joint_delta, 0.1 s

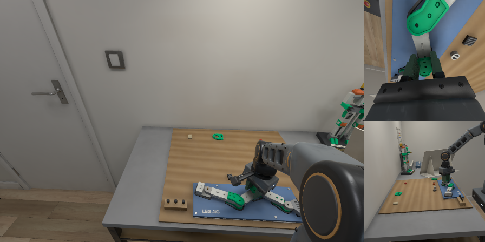R joints 11 5 125 0 50 46, 398 -69 71, 0 0 -100, 84 54 0, 28. Torso joints 356. Base. Camera 28 173 622, 82 6 -57, 7 -100 0

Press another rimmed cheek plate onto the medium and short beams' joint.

R500501499500500499472
